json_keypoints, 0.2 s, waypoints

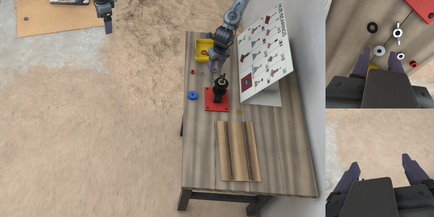R 579 -93 1096, 0 0 -100, 36 93 0, 94. L 240 289 861, 0 -1 -100, 91 -41 0, 42. Base. Camera 1227 814 2153, -41 -35 -84, -70 72 5
{"right": {"points": [578.5, -93.2, 1216.4, 558.1, -146.4, 1096.4, 599.1, -40.0, 1096.4]}, "left": {"points": [240.4, 289.6, 981.3, 268.5, 276.0, 861.4, 212.1, 301.3, 861.2]}, "base": [0.0, 0.0, 0.000]}

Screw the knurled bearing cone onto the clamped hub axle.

{"right": {"points": [578.4, -93.1, 1216.3, 558.0, -146.4, 1096.3, 599.0, -40.0, 1096.3]}, "left": {"points": [239.6, 290.0, 977.9, 267.6, 276.6, 858.0, 211.3, 301.9, 857.9]}, "base": [0.1, -0.1, 0.000]}
